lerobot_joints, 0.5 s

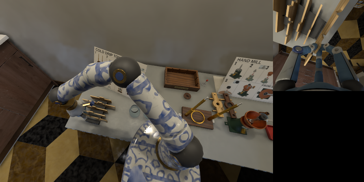R joints -52 54 44 85 -42 58 -70, 152 528 141, 0 1 -100, -100 4 0, 1, tips 0 -11 146, 6 5 145, -5 5 145. Torso joints 585. Base. Head 12 60. Camera 5 165 812, 49 10 -87, 21 -98 0
{"j1.pos": -52.4, "j2.pos": 54.1, "j3.pos": 44.3, "j4.pos": 85.2, "j5.pos": -41.9, "j6.pos": 57.7, "j7.pos": -69.9, "grip.pos": 1, "thumb_x.pos": 0.0, "thumb_y.pos": -11.0, "thumb_z.pos": 145.9, "index_x.pos": 5.7, "index_y.pos": 4.9, "index_z.pos": 144.5, "middle_x.pos": -4.5, "middle_y.pos": 4.7, "middle_z.pos": 145.4, "t1.pos": 584.7, "forward.pos": 0.0, "left.pos": 0.0, "turn_left.pos": 0.0, "pan.pos": 11.9, "tilt.pos": 60.1}

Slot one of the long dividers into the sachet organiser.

{"j1.pos": -40.7, "j2.pos": 37.0, "j3.pos": 43.7, "j4.pos": 105.2, "j5.pos": -31.9, "j6.pos": 51.1, "j7.pos": -51.1, "grip.pos": 16, "thumb_x.pos": 0.0, "thumb_y.pos": 12.6, "thumb_z.pos": 130.4, "index_x.pos": -18.4, "index_y.pos": -10.9, "index_z.pos": 123.5, "middle_x.pos": 18.5, "middle_y.pos": -14.3, "middle_z.pos": 124.4, "t1.pos": 584.6, "forward.pos": 0.0, "left.pos": 0.0, "turn_left.pos": 0.0, "pan.pos": 11.8, "tilt.pos": 60.1}
